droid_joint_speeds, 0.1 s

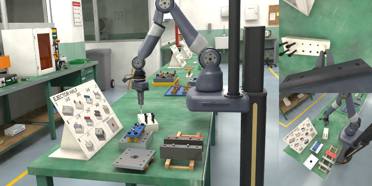R joints -7 42 106 0 32 -38, 432 49 112, 0 0 -100, 71 -71 0, 10. Torso joints 592. Base. Camera 5 1712 531, 25 -95 -21, -97 -24 -5

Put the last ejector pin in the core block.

[-0.08, -0.57, -0.07, 0.00, 0.64, 0.07, 1.00, -0.001, 0.000, 0.000, 0.00]
